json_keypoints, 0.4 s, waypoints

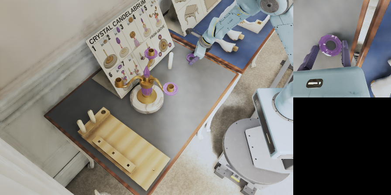R 463 -304 16, 38 -12 -92, -33 -94 -1, 64. Camera 708 526 878, 0 -55 -84, -100 1 -1
{"arm": {"points": [418.2, -289.5, 126.1, 477.2, -264.6, 16.2, 449.6, -344.1, 15.6]}}

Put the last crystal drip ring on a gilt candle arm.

{"arm": {"points": [418.0, -289.5, 126.2, 474.0, -273.1, 16.3, 452.4, -335.6, 15.8]}}
